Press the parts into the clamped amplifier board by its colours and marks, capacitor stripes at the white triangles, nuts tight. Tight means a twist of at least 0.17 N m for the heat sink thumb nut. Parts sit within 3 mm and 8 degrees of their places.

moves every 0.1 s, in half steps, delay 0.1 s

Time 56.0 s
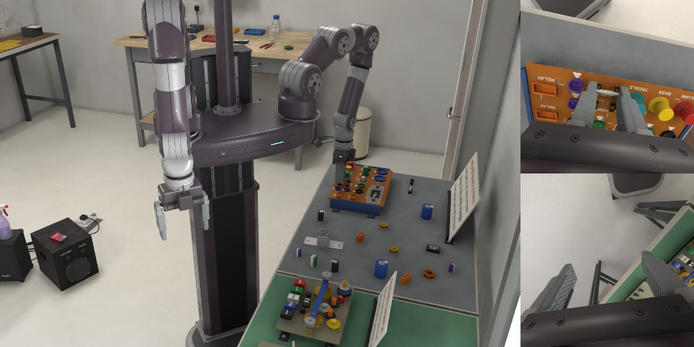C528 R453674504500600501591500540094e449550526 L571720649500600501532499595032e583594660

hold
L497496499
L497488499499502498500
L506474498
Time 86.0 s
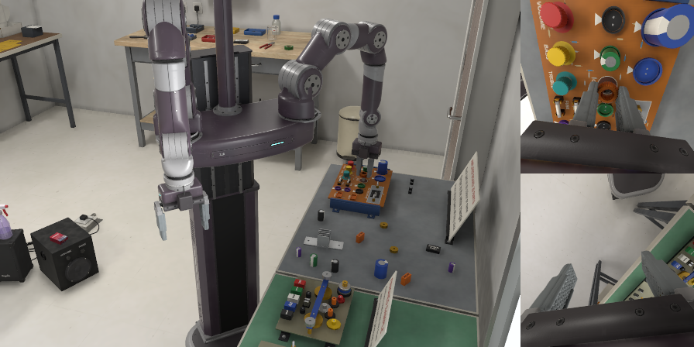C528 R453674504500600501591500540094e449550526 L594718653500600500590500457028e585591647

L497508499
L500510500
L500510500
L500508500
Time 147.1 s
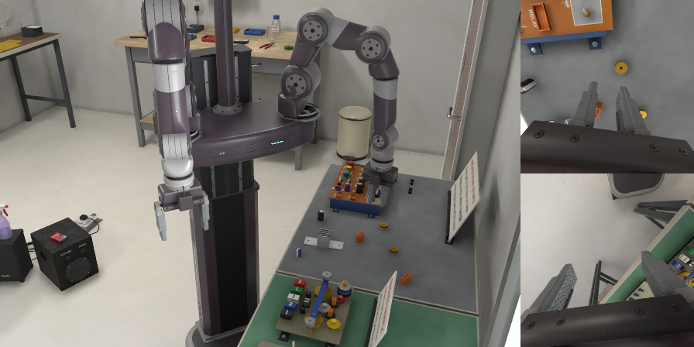C528 R453674504500600501591500540094e450550524 L592709584501600504581501441029e577583589

L511514395497510499500e508518424
Re498502501 L510518394497508499500e499526429
Re499500498 L510522394497508499500e497532433
Re500500496 L511526395497510499500e497540436
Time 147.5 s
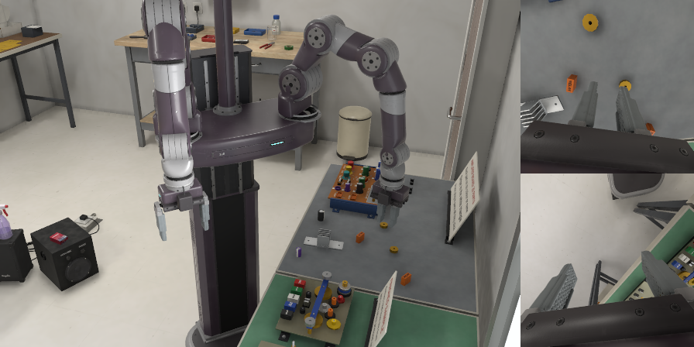C528 R453674504500600501591500540094e450550524 L594713561502600503577501436029e577589572

Re500500496 L514528396497510499500e495546441
L513528394496508500500
L513526394496508500500
L513520401496510500500
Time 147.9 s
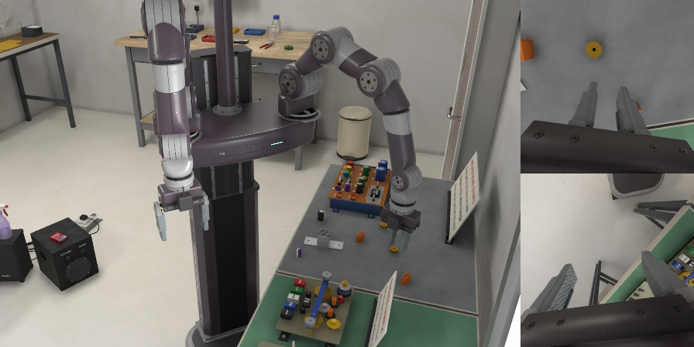C528 R453674504500600501591500540094e450550524 L597720538502600502572500431029e575599560

L510516413497508502500
L507512434497506502500
L503508457496504500500
L502502477496502500500
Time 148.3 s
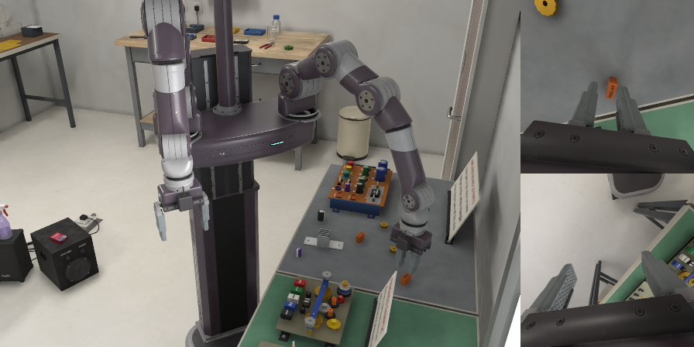C528 R453674504500600501591500540094e450550524 L599723523501600501569500427029e574607553

hold
hold
L499500503
L499506503500502500500
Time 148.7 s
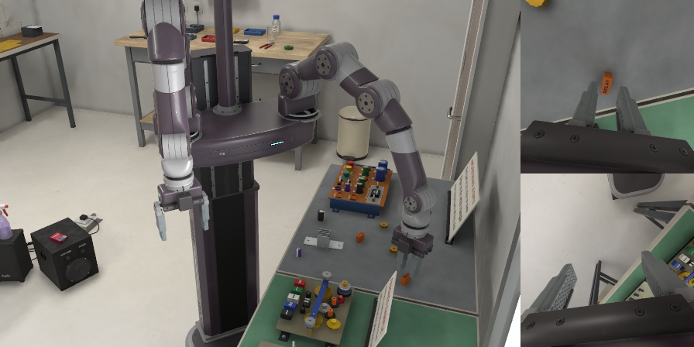C528 R453674504500600501591500540094e450550524 L599723522500600500569500427029e574607553

L500514504500506500500
L500522504
L499528503500504500500
L498522504
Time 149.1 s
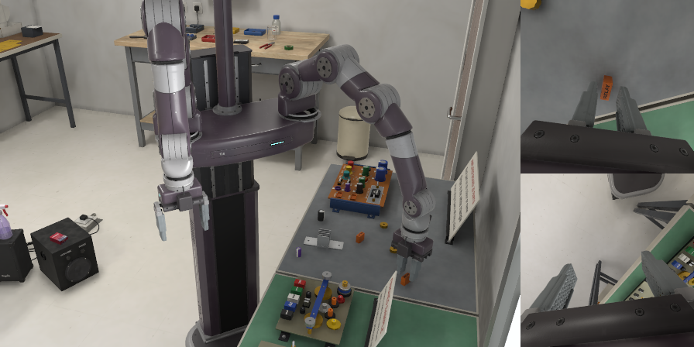C528 R453674504500600501591500540094e450550524 L599728522500600500566500425029e575612553

L499512503
hold
L498500501
hold
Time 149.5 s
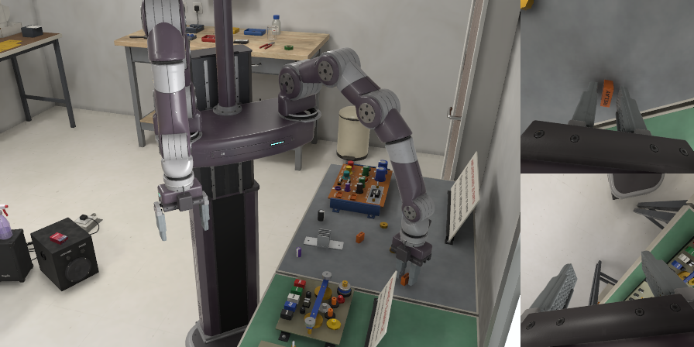C528 R453674504500600501591500540094e450550524 L599730522500600500566500425029e575614553

hold
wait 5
L498496501499500498471
hold
L498498504500500500500
